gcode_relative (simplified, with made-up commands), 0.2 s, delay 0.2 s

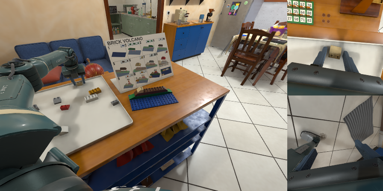R 6 -339 481, -43 0 -90, -69 -64 33, 110. L 455 729 884, 14 21 -97, 81 -59 -1, 46. Base. Head 30 39. Camera 104 43 1294, 67 39 -63, 50 -86 0

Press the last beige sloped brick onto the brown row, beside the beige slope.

T2 G91 G1 X0.3 Y-0.1 Z0.2 A0.0 B0.0 C0.0 S31.6
